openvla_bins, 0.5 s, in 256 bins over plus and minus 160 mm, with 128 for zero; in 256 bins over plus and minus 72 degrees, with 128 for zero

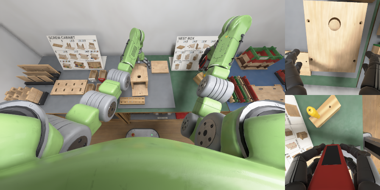R 415 -197 650, 1 41 91, -18 90 -41, 34, tips 19 -25 146, 18 26 145, -18 27 146, -18 -23 145. L -31 -232 796, 1 49 87, -100 7 -2, 126, tips 18 89 137, 18 -89 137, -18 -89 137, -18 89 136. Base. Head 0 65. Camera 788, 0 -42 -91

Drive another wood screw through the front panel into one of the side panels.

118 128 129 128 128 128 39 128 128 128 128 128 128 128 128 128 128 128 128 94 123 92 131 128 128 254 128 128 128 128 128 128 128 128 128 128 128 128 128 128 128 128 128
